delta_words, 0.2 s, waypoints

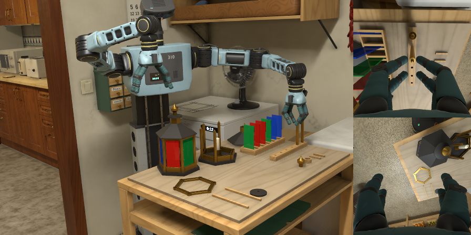R -103 243 1480, 0 100 0, 91 0 42, 112, tips 19 -66 131, 19 66 131, -19 66 131, -19 -66 131. L 493 472 1741, 0 100 0, 70 0 -72, 15, tips 19 15 131, 19 -16 131, -19 -17 131, -19 17 131. Base. Camera 616, -1 24 97, 100 6 0

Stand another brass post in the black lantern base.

R right 0 tipaway 0 L left 1 down 8 tipaway 0 close 9t500495500i500505500m500504500r500496500 B500500500
